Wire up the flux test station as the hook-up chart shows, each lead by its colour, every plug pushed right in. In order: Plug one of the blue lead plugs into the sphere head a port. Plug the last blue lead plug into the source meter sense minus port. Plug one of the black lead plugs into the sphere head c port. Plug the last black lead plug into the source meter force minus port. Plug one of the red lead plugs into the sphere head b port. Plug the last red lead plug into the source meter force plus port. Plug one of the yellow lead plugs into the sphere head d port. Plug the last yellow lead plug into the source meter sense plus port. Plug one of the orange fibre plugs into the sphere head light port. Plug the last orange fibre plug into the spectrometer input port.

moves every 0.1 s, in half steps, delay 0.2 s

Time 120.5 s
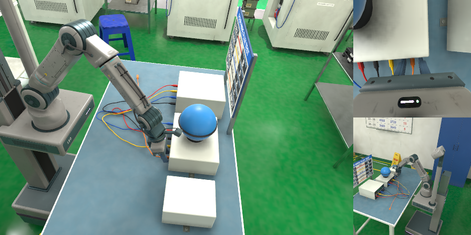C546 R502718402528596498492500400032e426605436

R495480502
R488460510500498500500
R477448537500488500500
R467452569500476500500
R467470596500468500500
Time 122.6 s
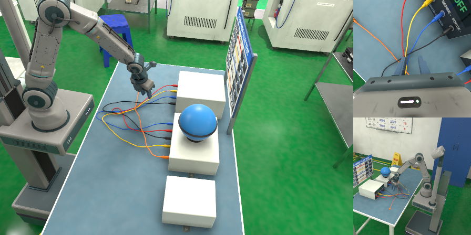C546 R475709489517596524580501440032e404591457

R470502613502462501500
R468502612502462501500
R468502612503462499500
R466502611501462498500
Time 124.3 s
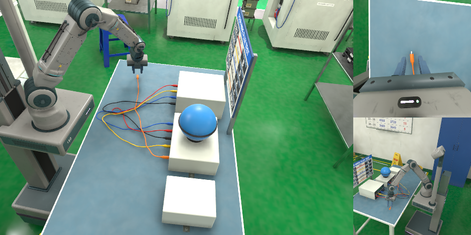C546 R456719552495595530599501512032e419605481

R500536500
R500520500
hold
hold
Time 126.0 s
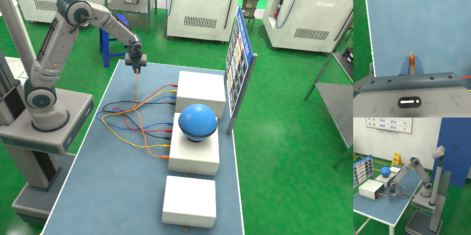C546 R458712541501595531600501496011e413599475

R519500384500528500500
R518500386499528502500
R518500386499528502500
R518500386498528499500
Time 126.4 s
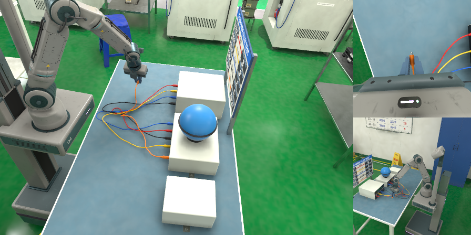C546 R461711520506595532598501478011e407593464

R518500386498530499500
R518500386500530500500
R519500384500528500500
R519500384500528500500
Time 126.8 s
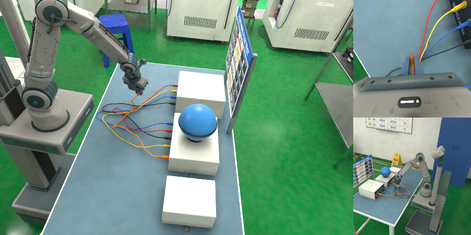C546 R465711496513595529591501458011e402591455

R518500386500528500500
R518500386500528500500
R518500386500528500500
R518500386497528501500
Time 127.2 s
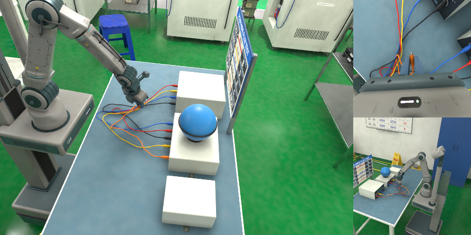C546 R469711472518595527580501440011e400590448

R516500385497530501500
R516498385500530500500
R517498383500528500500
R519500384500528500500
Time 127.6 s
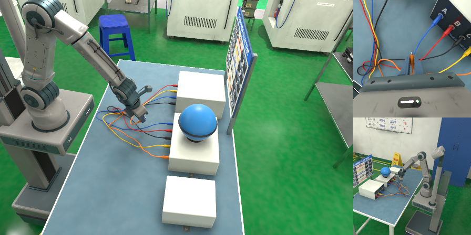C546 R474711445524595521564501423011e400590442

R518500386498528499500
R517498383498530499500
R517498383500530500500e523514472
R518500386500528500500e526518471
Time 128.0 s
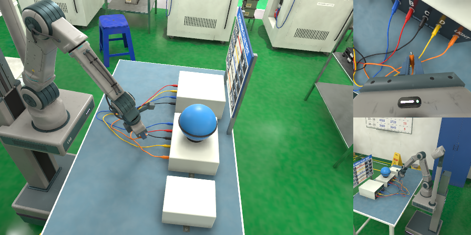C546 R477711421528595516547501412011e403592436

R518500386498528499500e525520468
R516498385498528499500e525522463
R517498383501528498500e526524462
R516500385501528498500
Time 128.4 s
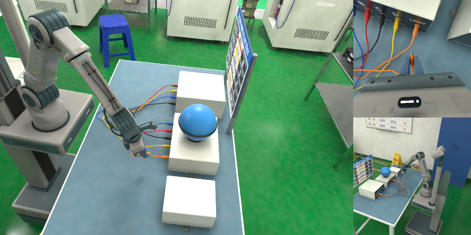C546 R481711397530595510528501404011e408596429

R517500383498530499500
R518500386498530499500
R527514395500528500500
R534528407500526500500
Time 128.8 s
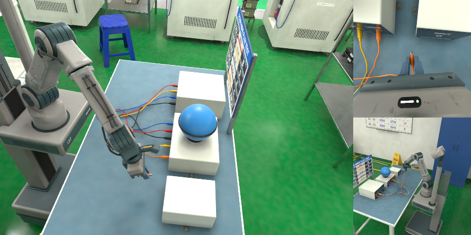C546 R484711375532595504510501400011e414601421

R537538440498516499500
R531534473498508499500
R518520496
R506508501
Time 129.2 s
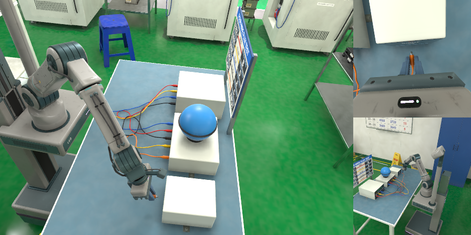C546 R492717356532595498492501400011e422611412

hold
hold
R511498501
R520496501
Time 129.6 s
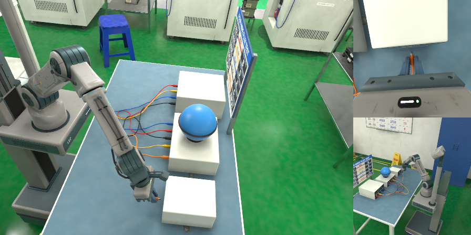C546 R493719356532595498491501400011e424614411

R524498501
R523500498499500502500
R523500498
R526500497
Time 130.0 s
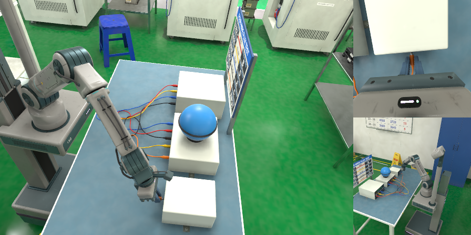C546 R497718356532595498491501400011e426615411

R524500497
R517500497
R508500497
R503500499
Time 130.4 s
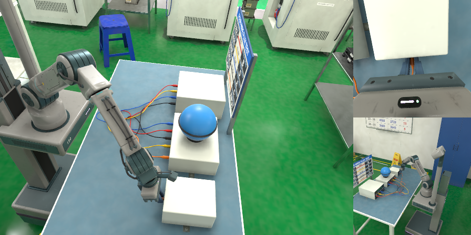C546 R499718356530595498492501400011e428617412

R498500499
R498500499
hold
hold
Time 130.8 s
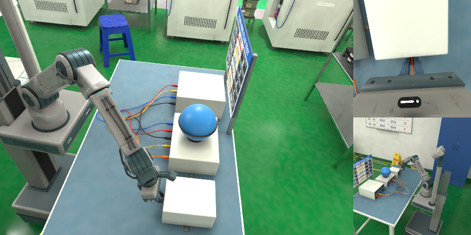C546 R499718356531595497491500400011e428616412

R498500499
R498500499500500500520
hold
hold
hold
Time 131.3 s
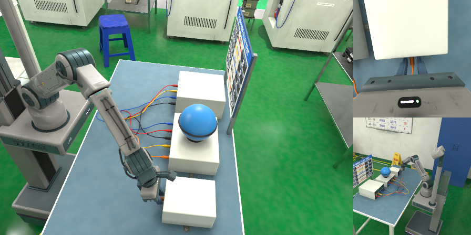C546 R498718356531595497491500400031e427616412

R498498499
R493484501
R487464503
R476440503
R462426503
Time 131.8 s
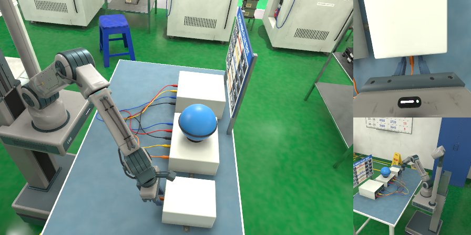C546 R498717356531595497491500400031e427616412

R448420505
R440420508
R433422509
R429424507
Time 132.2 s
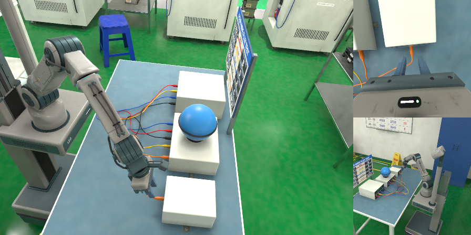C546 R491703356531595497491500400031e419607416

R431428508
R436432506
R451446504
R465464502
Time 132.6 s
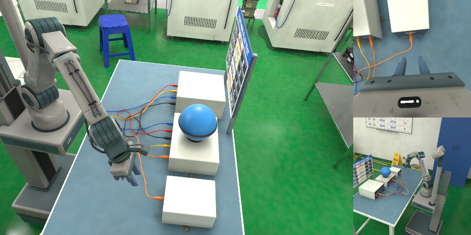C546 R476687358531595497491500400031e406597422

R483482503
hold
R500500500
hold
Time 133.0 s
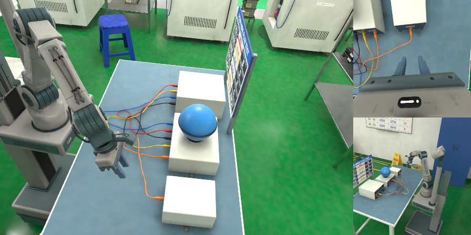C546 R468679358531595497491500400031e399593426

hold
hold
hold
hold
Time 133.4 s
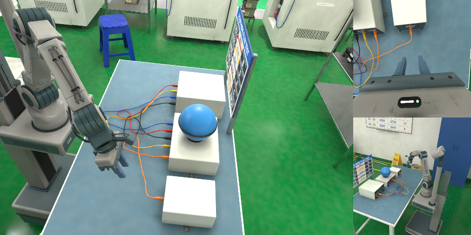C546 R468679358531595497491500400031e399593426

hold
hold
hold
hold
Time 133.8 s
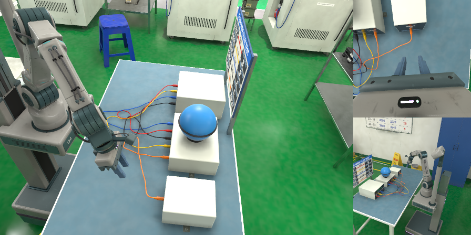C546 R468679358531595497491500400031e399593426

hold
hold
hold
hold
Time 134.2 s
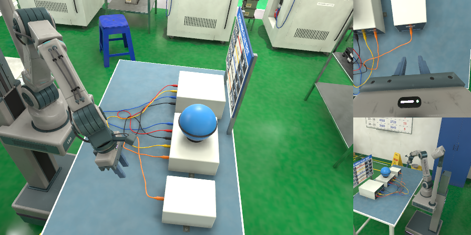C546 R468679358531595497491500400031e399593426

done
